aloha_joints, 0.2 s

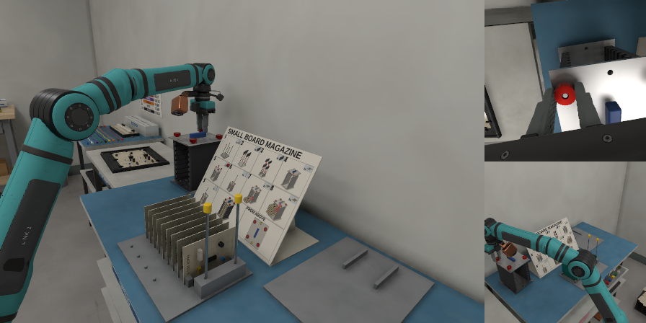R joints -11 24 60 0 96 -167, 877 157 215, 0 0 -100, -4 -100 0, 25. Base. Camera 120 -718 463, 72 61 -32, 66 -75 4
[-0.190, 0.425, 1.043, 0.002, 1.668, -2.911, 0.23, 0.000, 0.000, 0.000]

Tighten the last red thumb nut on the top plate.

[-0.190, 0.425, 1.042, 0.000, 1.668, -2.911, 0.12, 0.000, 0.000, 0.000]
